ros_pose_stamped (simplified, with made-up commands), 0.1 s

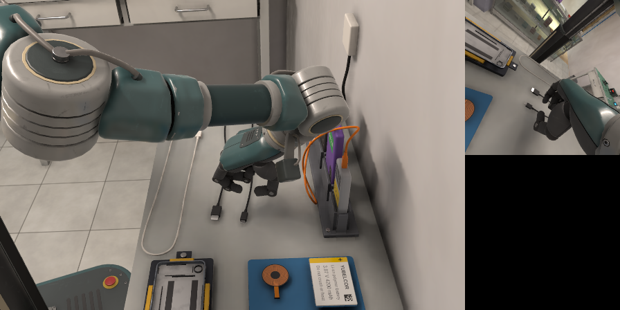R 435 -354 53, 11 11 -99, -82 57 -2, 9, tips 18 30 106, 18 64 108, 7 43 74, -10 40 66, -21 39 60. Base. Camera 253 -896 597, 22 75 -63, 94 -33 -6
pose: {position: {x: 0.4350, y: -0.3537, z: 0.0534}, orientation: {x: -0.465, y: 0.882, z: 0.024, w: 0.073}}
gripper: {position: 0.0088}
thumb: {thumb_x: 0.0176, thumb_y: 0.0298, thumb_z: 0.1064}
index: {index_x: 0.0176, index_y: 0.0641, index_z: 0.1079}
middle: {middle_x: 0.0067, middle_y: 0.0431, middle_z: 0.0741}
ring: {ring_x: -0.0097, ring_y: 0.0399, ring_z: 0.0660}
little: {little_x: -0.0214, little_y: 0.0393, little_z: 0.0596}
base: {forward: 0.0000, left: 0.0000, turn_left: 0.000}

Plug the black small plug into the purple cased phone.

pose: {position: {x: 0.4323, y: -0.3507, z: 0.0334}, orientation: {x: -0.493, y: 0.870, z: 0.005, w: 0.013}}
thumb: {thumb_x: 0.0176, thumb_y: 0.0293, thumb_z: 0.1065}
index: {index_x: 0.0173, index_y: 0.0638, index_z: 0.1078}
middle: {middle_x: 0.0066, middle_y: 0.0434, middle_z: 0.0737}
ring: {ring_x: -0.0098, ring_y: 0.0398, ring_z: 0.0660}
little: {little_x: -0.0208, little_y: 0.0394, little_z: 0.0590}
base: {forward: -0.0002, left: -0.0001, turn_left: 0.000}
